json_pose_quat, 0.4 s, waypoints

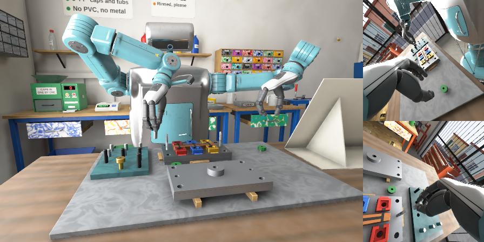R 431 -90 1000, 2 -1 -100, 78 -63 2, 2, tips 14 39 124, 24 58 126, 7 54 125. L 429 305 1035, 0 0 -100, -8 100 0, 41, tips 15 -18 124, 23 -74 126, 7 -74 125. Base. Camera 1033 -118 1136, -96 18 -19, 18 98 0
{"right": {"position": [0.431, -0.090, 1.000], "rotation": [0.010, 0.902, 0.431, 0.008], "gripper": 0.002, "thumb": [0.014, 0.039, 0.124], "index": [0.024, 0.058, 0.126], "middle": [0.007, 0.054, 0.125]}, "left": {"position": [0.429, 0.305, 1.035], "rotation": [0.001, 0.042, -0.999, 0.002], "gripper": 0.041, "thumb": [0.015, -0.018, 0.124], "index": [0.023, -0.074, 0.126], "middle": [0.007, -0.074, 0.125]}, "base": [0.000, 0.000, 0.000]}

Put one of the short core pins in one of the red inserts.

{"right": {"position": [0.453, -0.020, 0.985], "rotation": [0.019, 0.868, 0.495, 0.019], "gripper": 0.000, "thumb": [0.017, 0.048, 0.121], "index": [0.023, 0.050, 0.123], "middle": [0.006, 0.052, 0.123]}, "left": {"position": [0.429, 0.306, 1.035]}}
